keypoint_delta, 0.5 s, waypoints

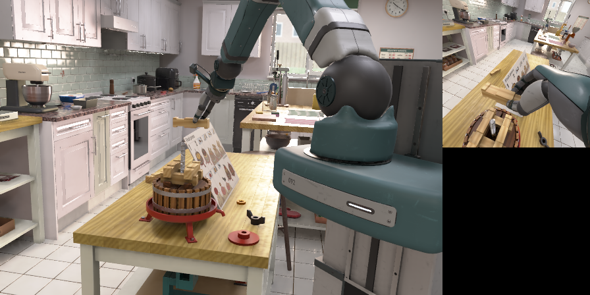R -70 181 1274, -49 87 11, 21 0 98, 18, tips 15 31 123, 20 63 125, 4 64 125. Base. Camera 531, 1 21 98, 100 -4 0

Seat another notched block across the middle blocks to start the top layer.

R500526498501499516495498487t504529488i500479492m500491497 B500500500
